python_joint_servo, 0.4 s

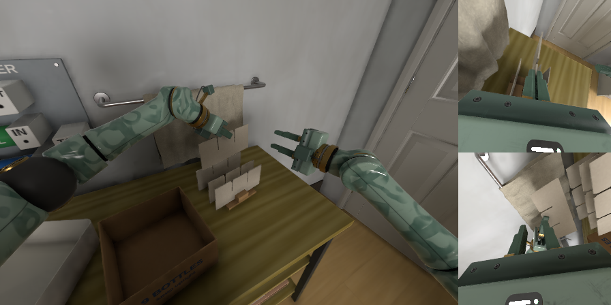R joints 55 38 -32 105 74 -35 -73, 665 -132 256, 73 69 -4, -22 18 -96, 30. L joints 99 18 -69 64 -115 66 -22, 738 17 235, 48 -58 -66, -74 -67 6, 2. Torso joints 208. Base. Head 1 33. Camera 215 1 501, 84 2 -54, 2 -100 0
right.servo_j([0.962, 0.665, -0.554, 1.838, 1.290, -0.603, -1.269])
right.gripper.move(0.030)
left.servo_j([1.725, 0.307, -1.206, 1.110, -2.005, 1.148, -0.388])
left.gripper.move(0.002)
torso.move(0.208)
base.move(0.000, 0.000, 0.000)
head.move(0.019, 0.573)

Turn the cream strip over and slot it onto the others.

right.servo_j([0.970, 0.638, -0.557, 1.839, 1.249, -0.620, -1.232])
left.servo_j([1.678, 0.362, -1.125, 1.210, -2.002, 1.126, -0.120])
left.gripper.move(0.000)
head.move(0.018, 0.575)
